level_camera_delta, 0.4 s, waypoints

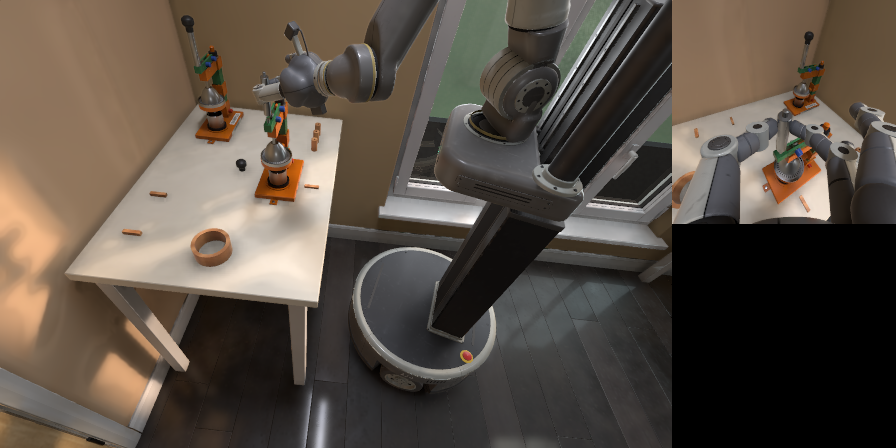R -128 328 702, -71 40 58, 61 -6 79, 13, tips 0 -19 175, 30 94 176, 0 16 177, -30 94 176. Base. Camera 1426, 6 74 67, 100 -8 0

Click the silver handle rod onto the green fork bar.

R499505502498500499487t500513495i500500500m500481492r500500500 B500500500
